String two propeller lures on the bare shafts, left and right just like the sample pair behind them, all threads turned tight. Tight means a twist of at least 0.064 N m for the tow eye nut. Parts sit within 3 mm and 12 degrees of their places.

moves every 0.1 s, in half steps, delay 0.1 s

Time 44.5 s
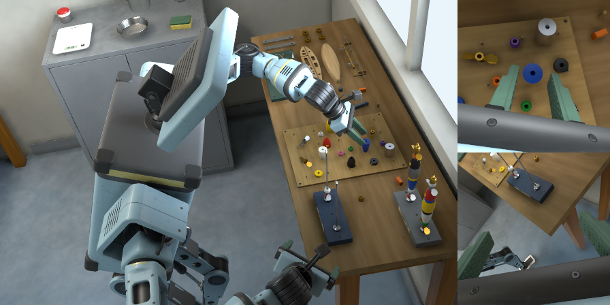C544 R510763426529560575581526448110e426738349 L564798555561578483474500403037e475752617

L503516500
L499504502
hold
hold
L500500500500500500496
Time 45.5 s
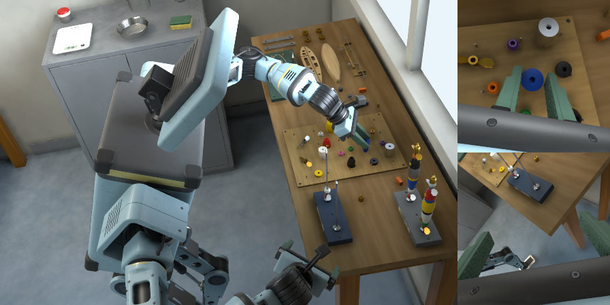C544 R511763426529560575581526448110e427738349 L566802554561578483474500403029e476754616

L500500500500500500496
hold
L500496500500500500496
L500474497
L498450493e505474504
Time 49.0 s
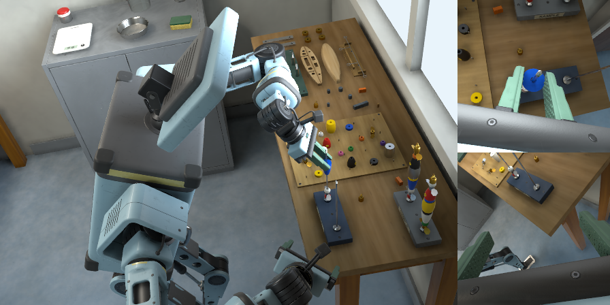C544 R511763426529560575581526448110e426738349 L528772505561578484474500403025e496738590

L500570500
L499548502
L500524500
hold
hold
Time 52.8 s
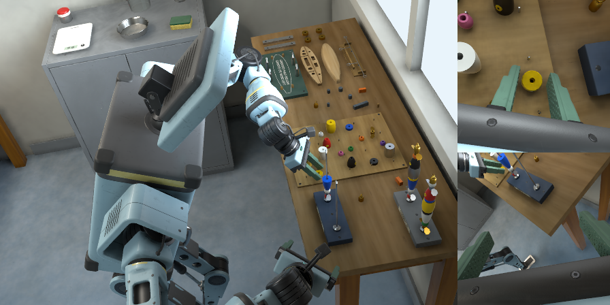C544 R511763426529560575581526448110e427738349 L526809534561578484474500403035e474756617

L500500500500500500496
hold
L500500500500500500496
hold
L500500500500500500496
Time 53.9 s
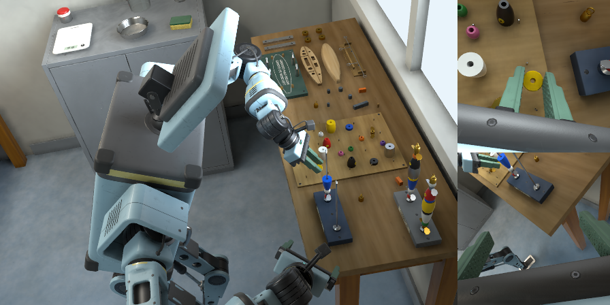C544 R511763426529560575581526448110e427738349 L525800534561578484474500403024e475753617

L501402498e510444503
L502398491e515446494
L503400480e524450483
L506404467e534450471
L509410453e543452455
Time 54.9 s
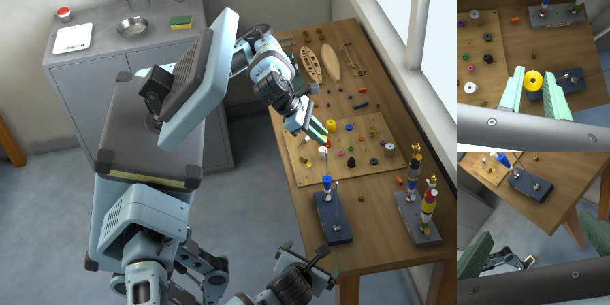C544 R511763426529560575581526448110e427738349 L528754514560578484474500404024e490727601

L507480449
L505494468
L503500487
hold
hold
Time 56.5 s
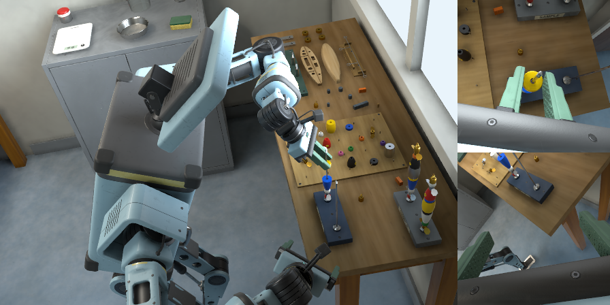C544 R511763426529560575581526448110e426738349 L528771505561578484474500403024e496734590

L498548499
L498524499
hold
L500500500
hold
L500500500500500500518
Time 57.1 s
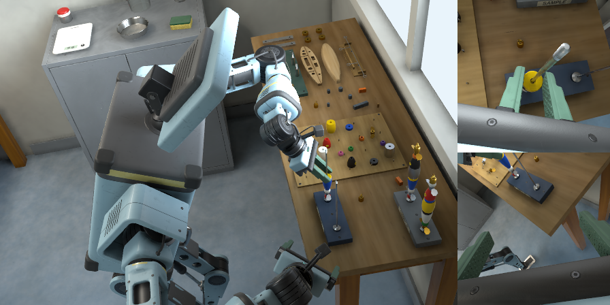C544 R511763426529560575581526448110e427738349 L528782504561578484474500403024e495741590

hold
hold
hold
L496500502
L477500507
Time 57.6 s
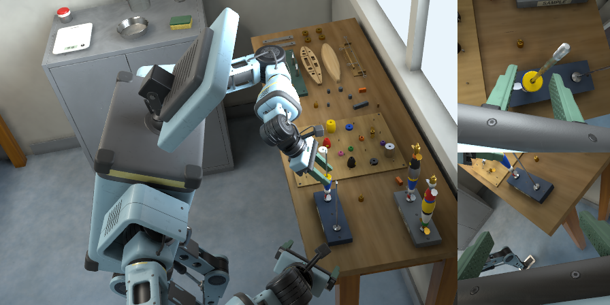C544 R511763426529560575581526448110e427738349 L528782504561578484474500403042e495741590

L453500514
L436502526
L436504539e483500535
L473510553e470500553
L520516565e459502567
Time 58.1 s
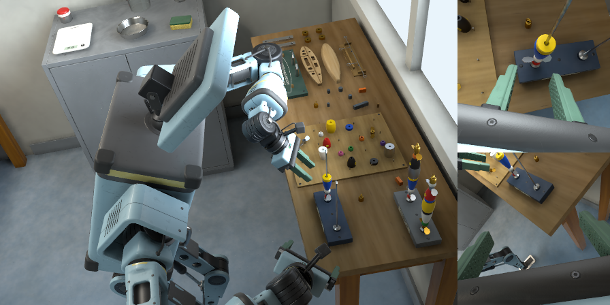C544 R511763426529559575581526448110e427738349 L516782511561578483474500404042e493742596

L558522562e459504562
L580520554e467502545
L589516548e474500533
L589518548
L587516549
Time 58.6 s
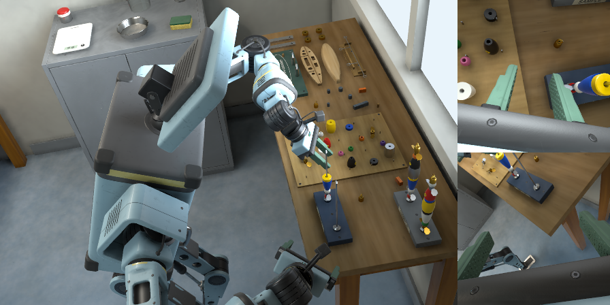C544 R511763426529560575581526448110e427738349 L534787526561578484474500403042e484742609

L587516549
L589516548
L588516547e501498498
L587518549e505498494
L585516547e510502487
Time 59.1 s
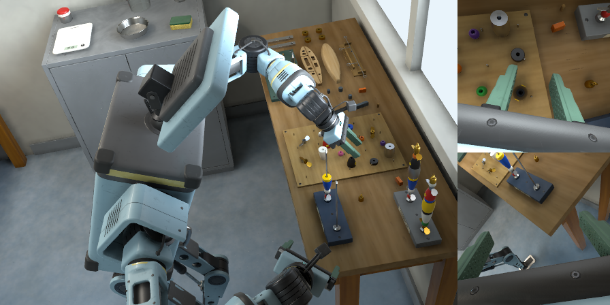C544 R511763426529560575581526448110e426738349 L558792538561578484474500403042e482743612

L582516545e512504484
L573512540
L555510531
L536508519
L518502509
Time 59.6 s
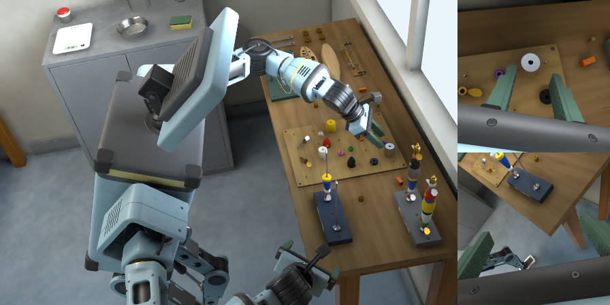C544 R511763426529560575581526448110e427738349 L577795548561578483474500403042e485744608

hold
L500500500
hold
hold
hold
L515516494
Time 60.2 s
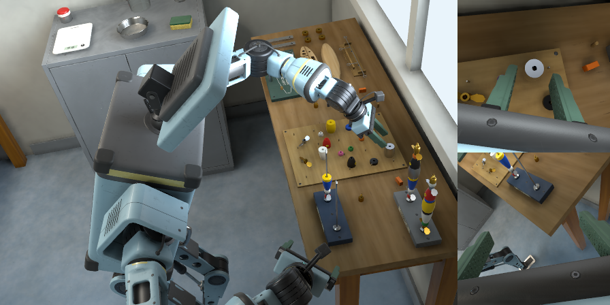C544 R511763426529560575581526448110e427738349 L578796549561578483474500403042e486745607

L527532491
L526542490
L518540494
L508534496
L503526500
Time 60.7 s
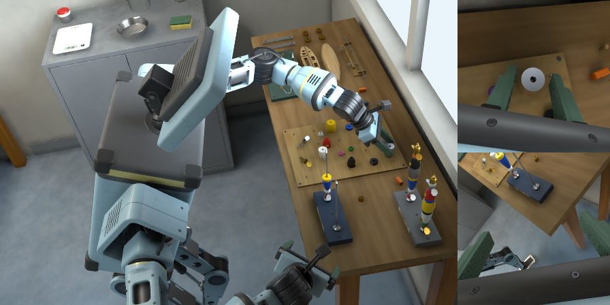C544 R511763426529560575581526448110e427738349 L584804547561578483474500403042e489749601

L500514500
L500504500
hold
hold
L500500500502500501496
hold
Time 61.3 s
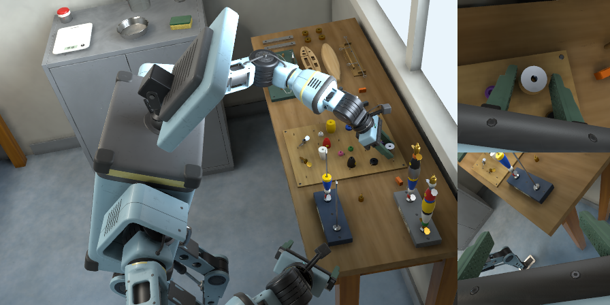C544 R511763426529560575581526448110e426738349 L584807547561578484474500403042e489751600

L500500500500500500496
L500500500500500500496
L500500500500500500496
L500500500500500500496
L500500500500500500496
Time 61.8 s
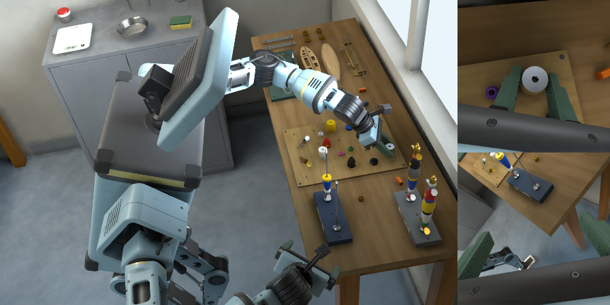C544 R511763426529560575581526448110e426738349 L584807547561578484474500403031e489750600

hold
L500488500500500500496
L498466499e502478507
L489446491500500500505e498468512
L472438478e495468516
L457434464e493470515
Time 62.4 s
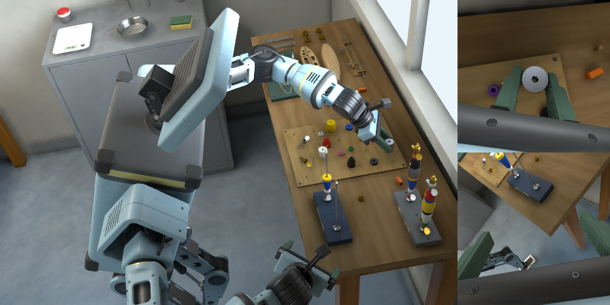C544 R511763426529560575581526448110e427738349 L582799546561578484474500403031e489747602

L445438454e494472513
L442432451e494468511
L439436451e498470506
L440432450e500468503
L439436449e504468495
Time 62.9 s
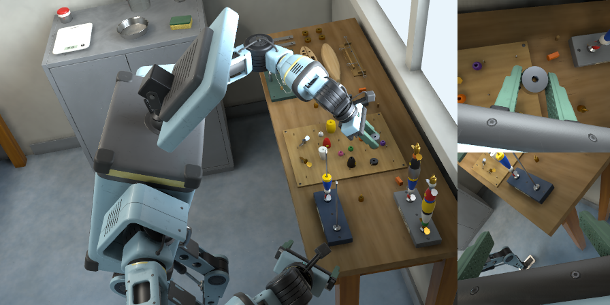C544 R511763426529560575581526448110e426738349 L566781534561578484474500403031e488738605

L440432450e506466489
L440432450e507464488
L440438450e510466485
L442434451e511464480
L440432450498500499500e511458473
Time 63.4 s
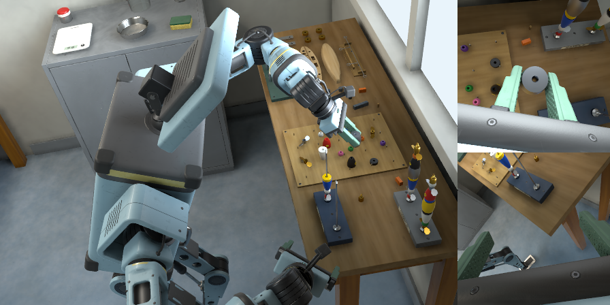C544 R511763426529560575581526448110e427738349 L550764521561578484474501403031e489730602

L439434449
L439440449
L442454451
L448470456
L459486468
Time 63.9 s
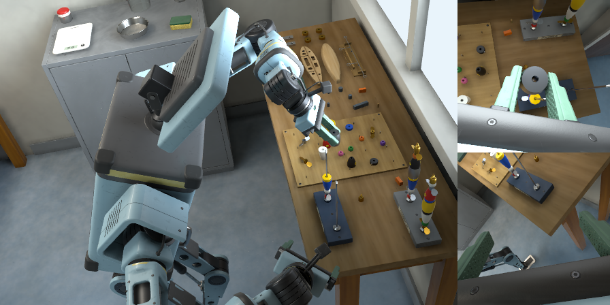C544 R511763426529560575581526448110e427738349 L533749508561577484474500403031e492719594

L475496480
hold
L498500499
hold
hold
L500512500
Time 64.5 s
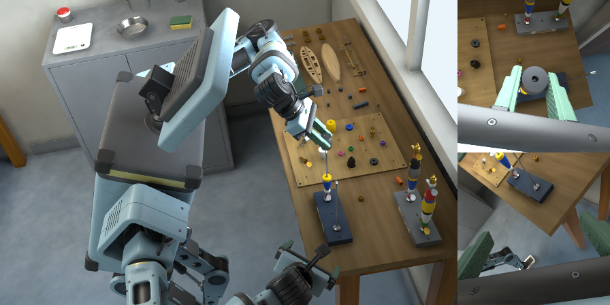C544 R511763426529560575581526448110e427738349 L529748505561578484474500404031e494717590

L498524499
L497534500e502512501
L500540500e501512506
L500558500
L500576500
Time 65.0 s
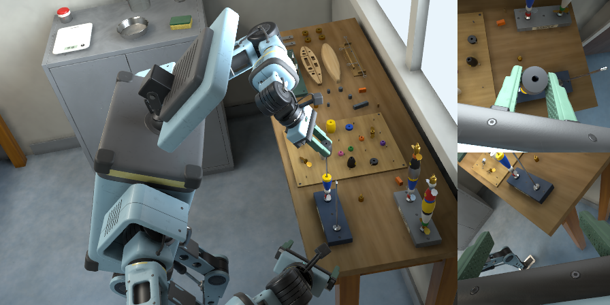C544 R511763426529560575581526448110e427738349 L528756505561578484474500404031e494720590

L500584500
L500582500
L498564499
L498544499e502520501
L499522502
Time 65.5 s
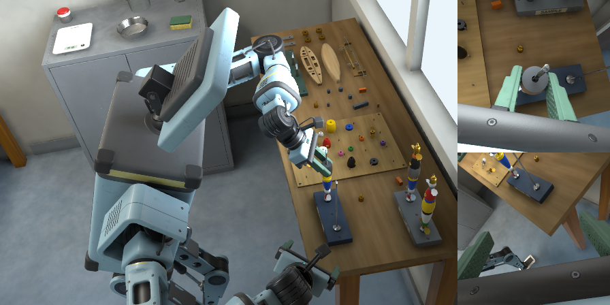C544 R511763426529560575581526448110e427738349 L528775504561578484474500403031e496732590

hold
L500500500
hold
L500500500500500500510
L500500500500500500509
hold
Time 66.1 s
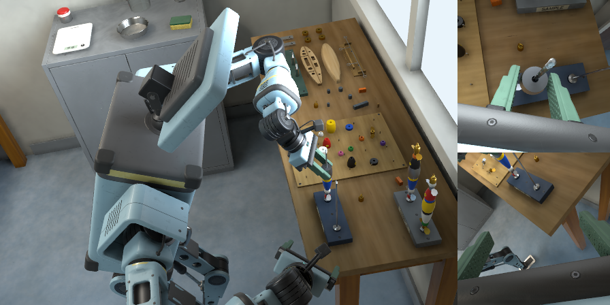C544 R511763426529560575581526448110e427738349 L528777505561578484474500403041e496732591

hold
L494500501
L472500506
L450500514
L437502524500506500500
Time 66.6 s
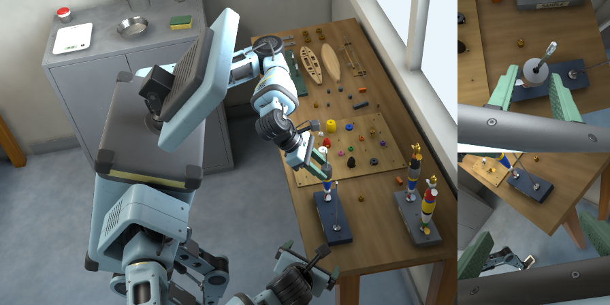C544 R511763426529560575581526448110e427738349 L525777505561578484474500403040e495733591

L438506530500516500500
L456512536500526500500e462502567
L479518539500532503500
L507518539500536503500
L528520535499538502500
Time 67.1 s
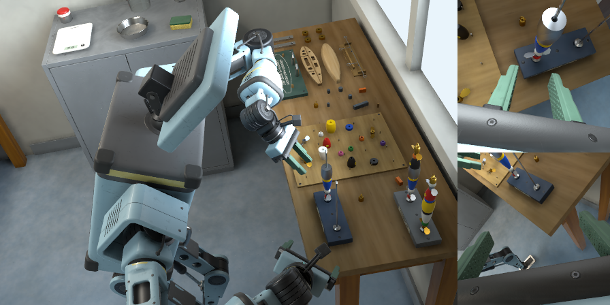C544 R511763426529559575581526448110e426738349 L514780515556578472455500411040e488734605

L539518534500538500500
L544520535500538500500
L544518535500538500500
L544518535500538500500
L544518535500538500500
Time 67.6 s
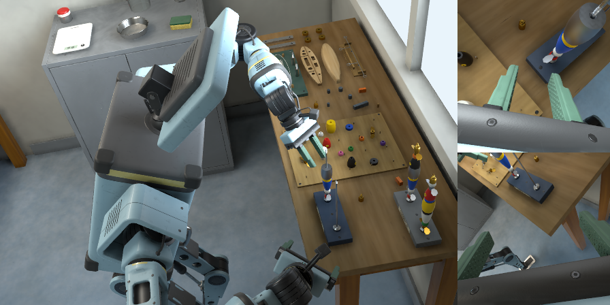C544 R511763426529560575581526448110e426738349 L525785524543578454427500432040e475736620

L544518535500538500500
L541518535500540500500
L543518536500540500500
L541518535500538500500
L541518535501538498500
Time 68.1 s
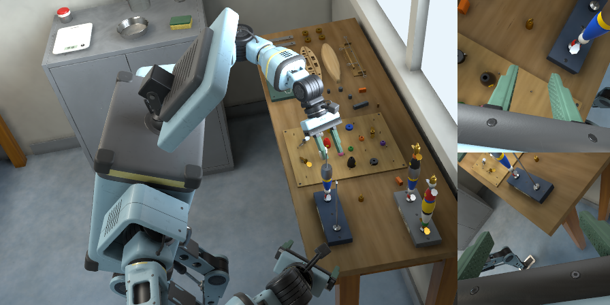C544 R511763426529560575581526448110e427738349 L537789533524578442408499461040e472738622

L541520535501540498500
L541518535500538500500
L538516533500536500500e533512468
L533514532500534500500
L526512526501526498500
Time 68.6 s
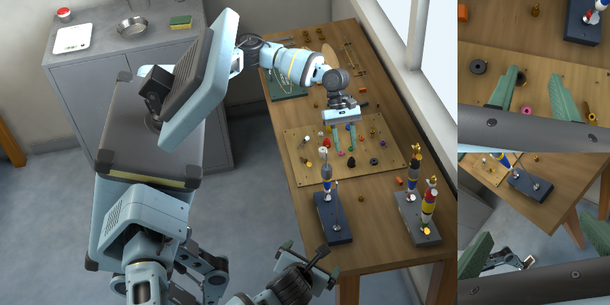C544 R511763426529560575581526448110e427738349 L548794542503578437400500495040e479743616

L519508518501516498500
L511506509500508500500
L503502502
hold
hold
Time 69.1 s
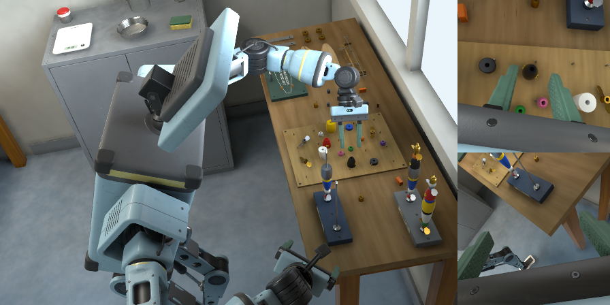C544 R511763426529560575581526448110e427738349 L551796545496577437400500506040e483745610

L501520486501500498497
L501540473
L500550472
L499546482
L499538492
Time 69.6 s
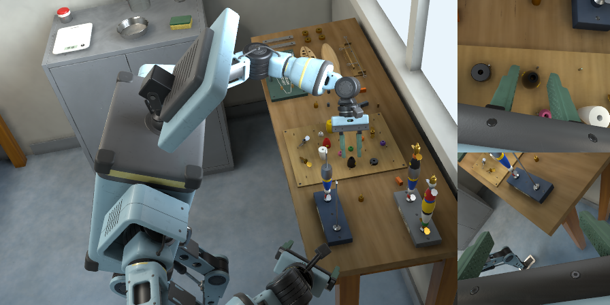C544 R511763426529560575581526448110e427738349 L551804540496578437400500506037e484748608

L498530499
L500516500
Le502494497
hold
hold
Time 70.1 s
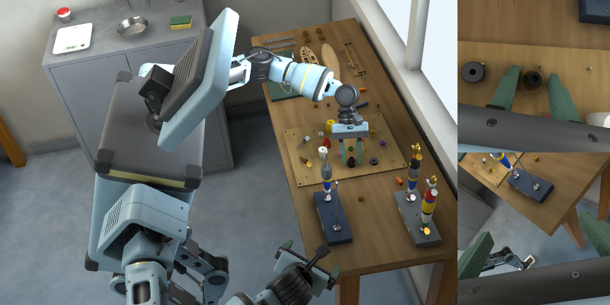C544 R511763426529559575581526448110e427738349 L551808540497578437400500506037e485751607

L497504500502500501496
L500500500
L500498500500500500496
hold
L500500500500500500496
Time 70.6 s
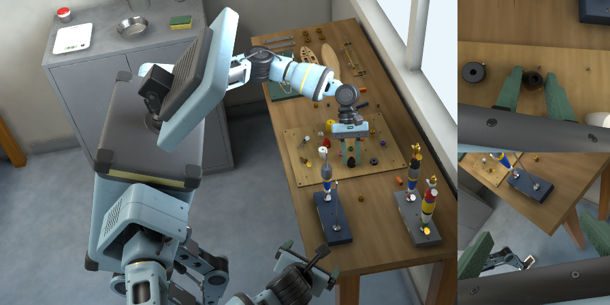C544 R511763426529560575581526448110e427738349 L551809540497578438400500506029e485750606

hold
L500500500500500500496
hold
L500498500500500500496
L500478500
L500452497500498500500
L494434485500490500500
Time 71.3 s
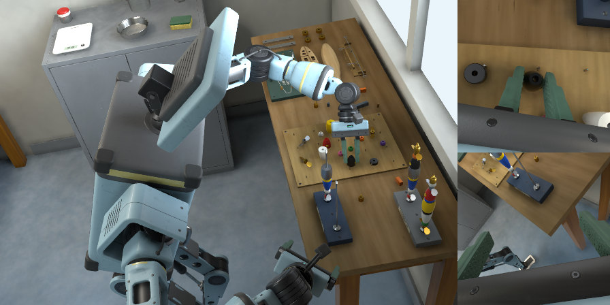C544 R511763426529560575581526448110e427738349 L551805540497578438400500506025e485750607

L487426474500480500500
L482418465500470500500e481452531
L480414461500466500500e480446528
L477414458500464500500e483446522
L478414460498464499500e486446514
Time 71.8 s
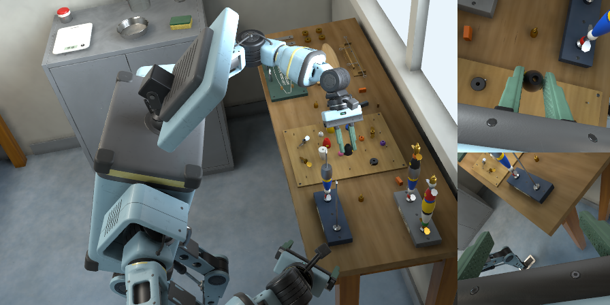C544 R511763426529559575581526448110e427738349 L546784532511578439402500482025e481739613

L478412460497464500500e488444508
L478412460499464502500
L477416458500464500500
L475422457500464500500
L472430452500464500500
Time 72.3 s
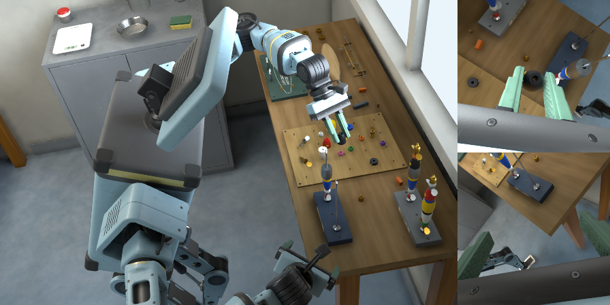C544 R511763426529560575581526448110e426737349 L540762521531578446413501451025e479724615

Re501500498 L467442448500464500500e512440466
L465458444500466500500e516444461
Re500508500 L464472446499468502500e521450455
L471484454497476500500
L479496468500484500500
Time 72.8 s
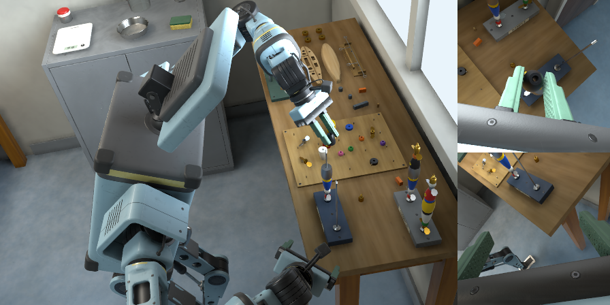C544 R510763426529560575581526448110e427738349 L530750507546578457431500427025e482709605

L490498484500492500500
hold
hold
hold
L498512499
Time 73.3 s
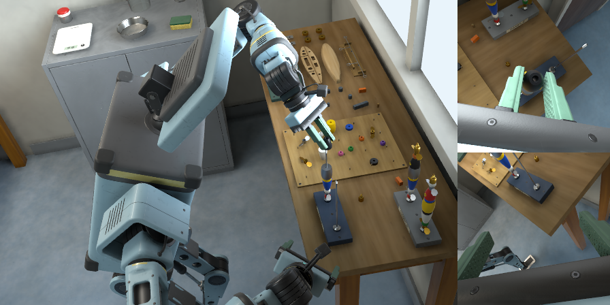C544 R511763426529560575581526448110e427738349 L528749504548578460435500424025e484706601

L496524499
L496530499500502500500
L498530499500506500500
L498538499500516500500
L500548500499524502500e500530516
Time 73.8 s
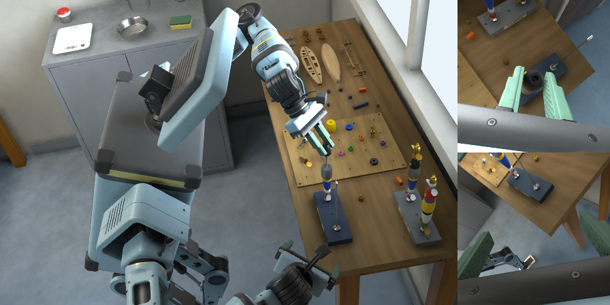C544 R511763426529559575581526448110e427738349 L528756504547578458433501426025e485709602

L500550500499528502500
L500546500500526500500
L498540499500520500500
L500528500500512500500
L500514500500506500500
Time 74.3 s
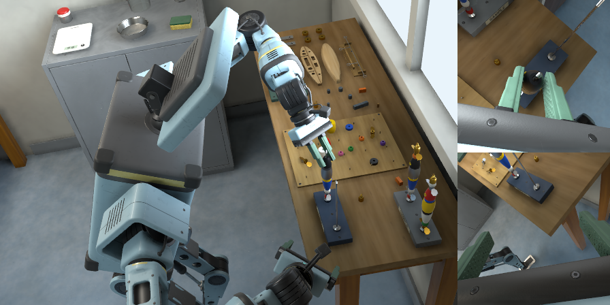C544 R511763426529560575581526448110e427738349 L528768504536578449418500442025e485718605

hold
hold
L500500500500500500510
L500500500500500500509
hold
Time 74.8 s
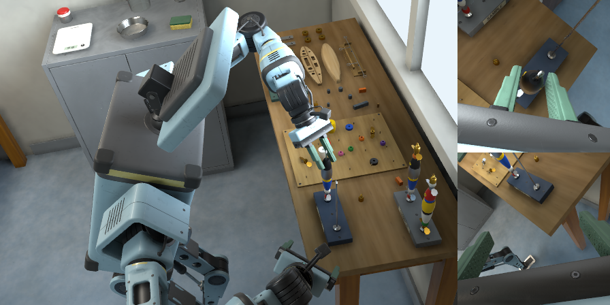C544 R511763426529560575581526448110e427738349 L528769504535578448417500444035e485719605

hold
L498500503
L485500522
L474500543
L479506565e454506555
L493516579
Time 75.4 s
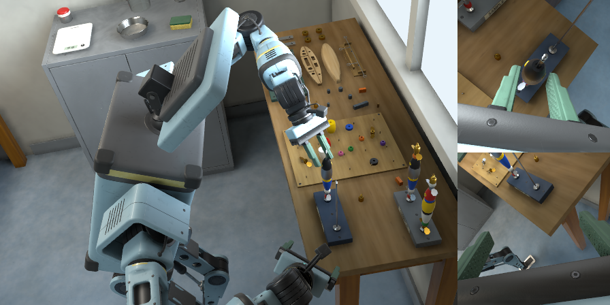C544 R511763426529559575581526448110e427738349 L525769508536578448418500443034e482720610

L518528583500498500500
L542534582
L553538581502498501500
L556538581
L553538581500498500500e478518518
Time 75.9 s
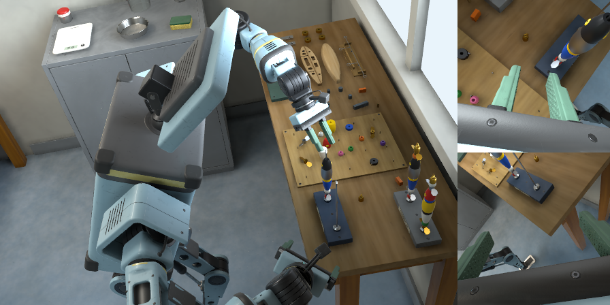C544 R511763426529559575581526448110e427738349 L532776530536578449418500442034e471726623

L553538581500498500500
L553538581
L553538578500498500500
L554536579500496500500
L554536579
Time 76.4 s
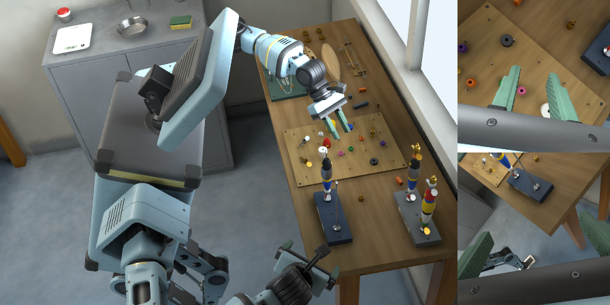C544 R511763426529560575581526448110e427738349 L547786551537578449419500441034e467732626

L551534574
L544532566501498498500e511512493
L533524552
L524516534
L512508517
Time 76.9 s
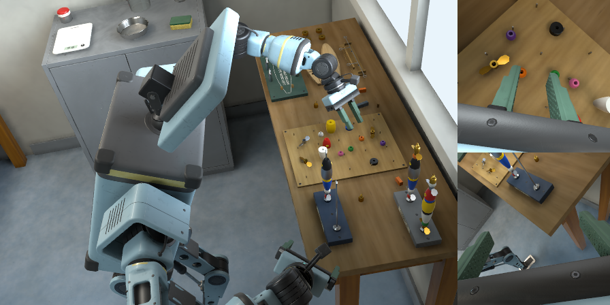C544 R511763426529560575581526448110e427738349 L560794569538578450420500440034e469737625

hold
hold
L500500500
L501504498502500501496
L510520487
L517538478500500500497
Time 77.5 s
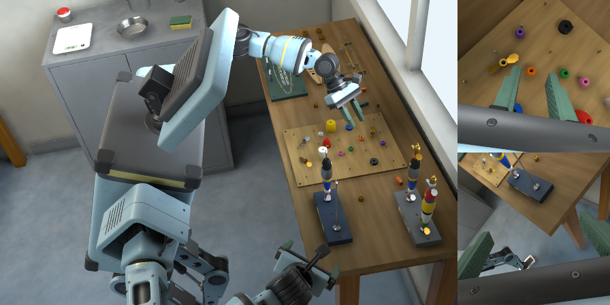C544 R511763426529560575581526448110e427738349 L561796571538578450420500440030e469738624

L517548478
L511548486
L506540492
L502530497
L501516498
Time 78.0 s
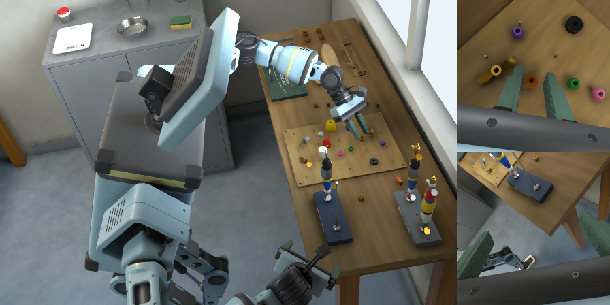C544 R511763426529560575581526448110e427738349 L565807567538578450420500440027e474743620

L500506500
hold
hold
L500500500500498500496
hold
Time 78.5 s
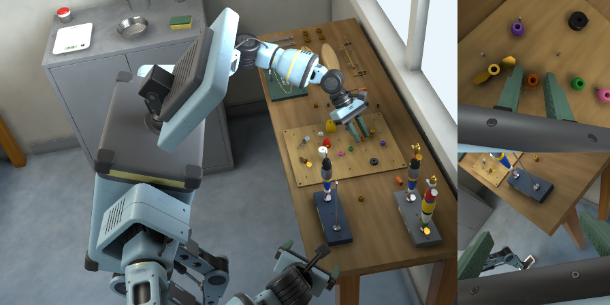C544 R511763426529559575581526448110e427738349 L565809567538578450420500439025e475745619

L500498500500500500496
hold
L500500500500500500496
hold
L500498500
L498478499
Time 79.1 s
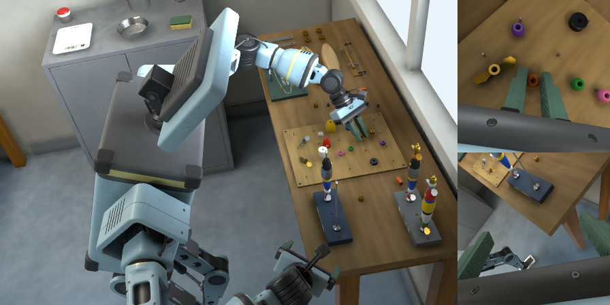C544 R511763426529559575581526448110e427738349 L565809567539578450421500439018e474744619

L497452495500500500496e494470508
L489438476500492500500
L478436454500486500500
L467436438500482500500
L464434433500480500500
